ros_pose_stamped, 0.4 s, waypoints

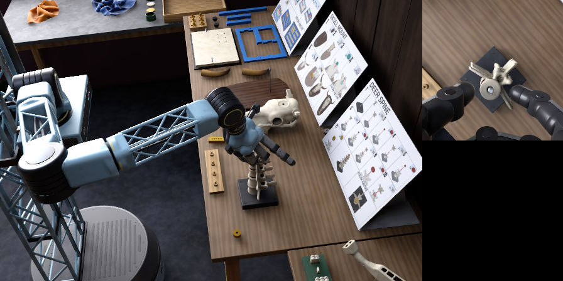R 713 -288 1048, 29 26 -92, 67 -75 0, 40, tips 0 -33 176, 30 125 157, 0 31 178, -30 -25 119. Base. Camera 535 -1292 2041, 4 74 -67, 99 -12 -8
pose: {position: {x: 0.7130, y: -0.2876, z: 1.0477}, orientation: {x: -0.915, y: -0.350, z: -0.187, w: 0.071}}
gripper: {position: 0.0404}
thumb: {thumb_x: 0.0000, thumb_y: -0.0330, thumb_z: 0.1758}
index: {index_x: 0.0303, index_y: 0.1252, index_z: 0.1565}
middle: {middle_x: 0.0000, middle_y: 0.0307, middle_z: 0.1781}
ring: {ring_x: -0.0303, ring_y: -0.0251, ring_z: 0.1191}
base: {forward: 0.0000, left: 0.0000, turn_left: 0.000}

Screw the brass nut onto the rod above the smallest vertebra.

pose: {position: {x: 0.6876, y: -0.3281, z: 1.0699}, orientation: {x: -0.919, y: -0.357, z: -0.156, w: 0.059}}
gripper: {position: 0.0403}
thumb: {thumb_x: 0.0000, thumb_y: -0.0327, thumb_z: 0.1758}
index: {index_x: 0.0303, index_y: 0.1276, index_z: 0.1538}
middle: {middle_x: 0.0000, middle_y: 0.0310, middle_z: 0.1781}
ring: {ring_x: -0.0303, ring_y: -0.0254, ring_z: 0.1199}
